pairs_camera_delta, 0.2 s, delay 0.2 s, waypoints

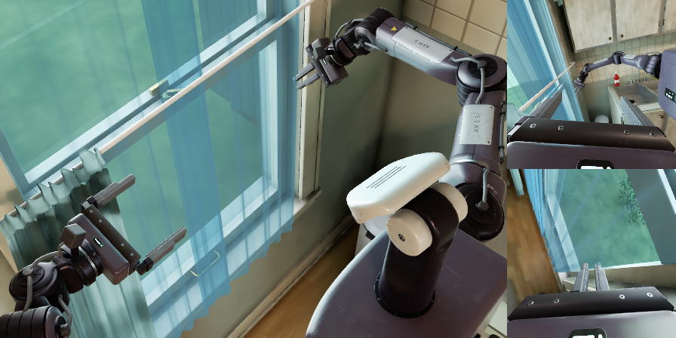R 118 -222 1561, -63 39 67, -46 -89 9, 11. L -158 62 967, 68 -54 51, 70 67 -23, 110. Camera 2201, -4 -64 -77

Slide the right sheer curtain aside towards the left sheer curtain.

R: position x=-90 y=+87 z=-68 rotation rx=+0.5 ry=-0.3 rz=-0.3 grip=-11 | L: position x=+0 y=+0 z=+0 rotation rx=+0.1 ry=+0.0 rz=+0.0
